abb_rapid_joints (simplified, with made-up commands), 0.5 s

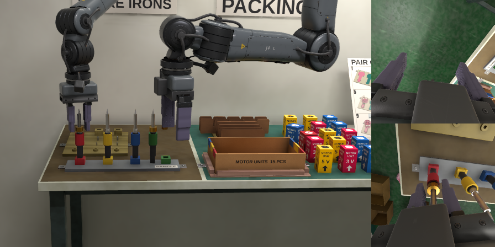R joints 63 5 -103 39 -60 -6 -149, 544 -107 119, 0 0 -100, -100 -8 0, 32. L joints -7 -5 8 110 -18 -102 9, 383 253 205, 0 0 -100, 0 -100 0, 94. Torso joints 648. Base. Camera 736 1310 528, -32 -91 -27, -94 33 3
T_ROB_R: MoveAbsJ [62.9,5.0,-102.6,39.5,-59.6,-6.1,-148.7], v10, fine, tool0;
T_ROB_R: g_MoveTo 32.5;
T_ROB_L: MoveAbsJ [-7.4,-4.8,7.8,109.5,-17.7,-102.1,8.9], v10, fine, tool0;
T_ROB_L: g_MoveTo 94.0;
Set_torso [647.9];
Set_base [0.0,0.0,0.0];

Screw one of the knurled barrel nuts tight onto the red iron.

T_ROB_R: MoveAbsJ [62.9,5.0,-102.7,39.4,-59.6,-6.1,-148.7], v10, fine, tool0;
T_ROB_R: g_MoveTo 14.1;
